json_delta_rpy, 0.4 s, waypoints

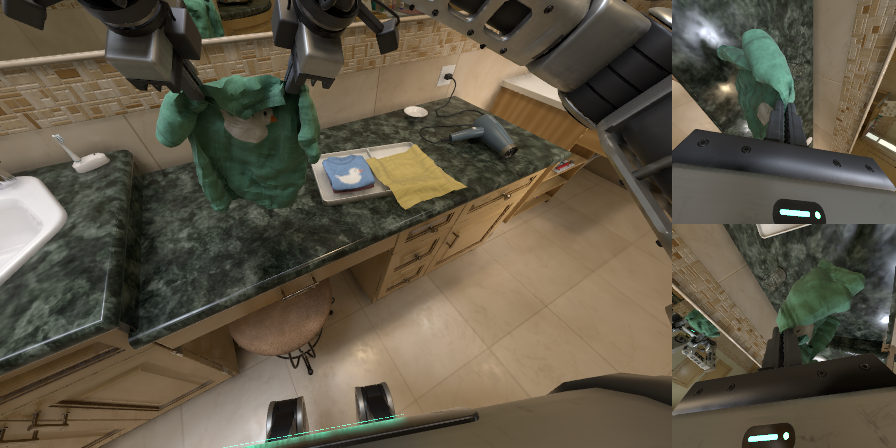R 527 0 383, 56 34 -75, -79 -2 -61, 3. L 522 147 383, 59 3 -81, 80 -13 58, 4. Base. Head -8 50. Camera 116 -11 519, 64 -9 -77, -14 -99 0

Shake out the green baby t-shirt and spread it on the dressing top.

{"right": {"position": {"x": 2.3, "y": -2.3, "z": 19.7}, "rotation": {"roll": 0.5, "pitch": -1.5, "yaw": -0.3}, "grip": 0.01}, "left": {"position": {"x": -3.0, "y": -0.5, "z": 20.0}, "rotation": {"roll": -2.5, "pitch": -2.3, "yaw": 4.0}, "grip": 0.00}, "base": {"forward": 0.1, "left": 0.0, "turn_left": 0.0}, "head": {"pan": -0.1, "tilt": 0.1}}
